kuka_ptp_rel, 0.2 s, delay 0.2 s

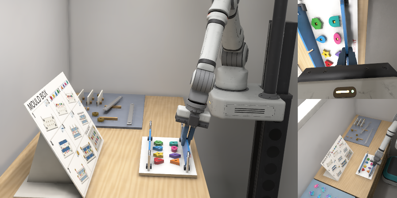R joints -68 45 99 -19 34 -6, 309 518 56, 19 -1 -98, -98 0 -19, 6. Torso joints 586. Base. Camera 431 1720 537, 1 -96 -27, -100 -2 4

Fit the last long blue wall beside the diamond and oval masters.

PTP_REL {A1 -0.19, A2 0.22, A3 -0.27, A4 0.01, A5 0.09, A6 0.16}
GRIP(0.0)
